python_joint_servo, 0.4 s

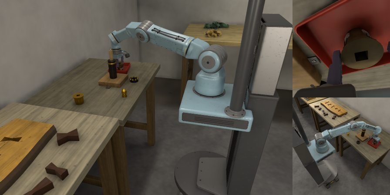R joints 18 73 -24 43 2 80 -55, 700 -302 831, 0 1 -100, -5 -100 -1, 71. Torso joints 520. Base. Camera 68 1087 1419, 26 -83 -49, -96 -28 -3
arm.servo_j([0.310, 1.278, -0.416, 0.747, 0.036, 1.399, -0.958])
arm.gripper.move(0.071)
torso.move(0.520)
base.move(0.000, 0.000, 0.000)

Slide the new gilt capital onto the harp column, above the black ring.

arm.servo_j([0.293, 1.216, -0.419, 0.776, 0.009, 1.441, -0.973])
